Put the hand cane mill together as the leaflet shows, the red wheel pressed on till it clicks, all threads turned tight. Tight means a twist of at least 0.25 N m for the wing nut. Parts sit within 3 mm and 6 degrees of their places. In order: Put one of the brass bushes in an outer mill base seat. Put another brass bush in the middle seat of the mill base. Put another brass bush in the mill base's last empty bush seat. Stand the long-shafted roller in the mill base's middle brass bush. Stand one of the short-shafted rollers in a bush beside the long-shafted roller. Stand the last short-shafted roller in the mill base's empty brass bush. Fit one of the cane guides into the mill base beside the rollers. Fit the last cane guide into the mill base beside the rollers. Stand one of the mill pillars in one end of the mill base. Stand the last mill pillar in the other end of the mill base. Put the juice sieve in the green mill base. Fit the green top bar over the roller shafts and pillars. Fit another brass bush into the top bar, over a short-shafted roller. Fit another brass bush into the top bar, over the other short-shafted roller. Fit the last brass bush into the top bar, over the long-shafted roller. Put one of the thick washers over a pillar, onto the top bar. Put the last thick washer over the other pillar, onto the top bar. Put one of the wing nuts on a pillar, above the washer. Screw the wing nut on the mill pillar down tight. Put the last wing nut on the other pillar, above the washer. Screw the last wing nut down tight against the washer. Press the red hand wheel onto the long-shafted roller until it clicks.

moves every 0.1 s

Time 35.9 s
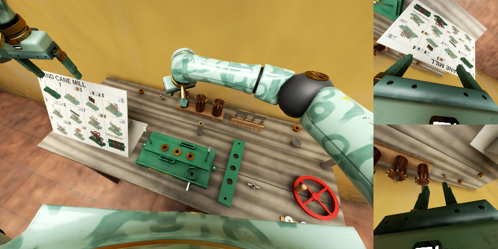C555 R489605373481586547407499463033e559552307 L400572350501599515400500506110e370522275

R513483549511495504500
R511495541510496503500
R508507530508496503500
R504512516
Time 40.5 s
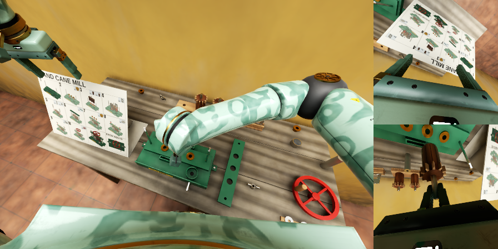C555 R489600323488576564402500481013e565553306 L400572350501599515400500506110e370522275

R499518486
R499512495
R500506499
R500503499
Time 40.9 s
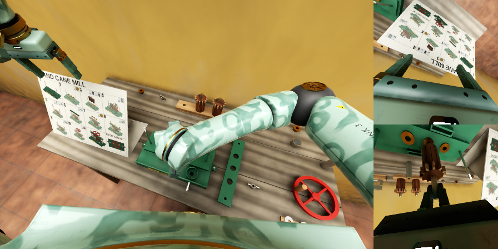C555 R488606319488576563402500481013e563558305 L400572350501599515400500506110e370522275

R500501499500501500500
hold
R500498499500500500500
hold
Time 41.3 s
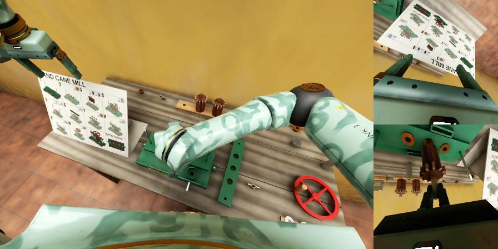C555 R488607319489577563402500482013e563558305 L400572350501599515400500506110e370522275

hold
hold
R501503500499499500500
R501507500
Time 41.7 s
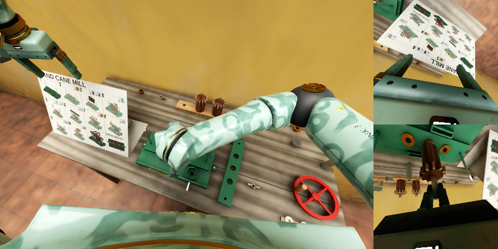C555 R489608320488577562402500481013e564558305 L400572350501599515400500506110e370522275

R501508500500499500500
R501507499
R501507499
R501508500
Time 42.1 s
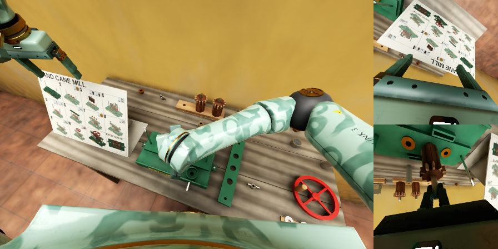C555 R489611319487577562402499480013e564561304 L400572350501599515400500506110e370522275

R500508500
R500506500
R500503499
hold
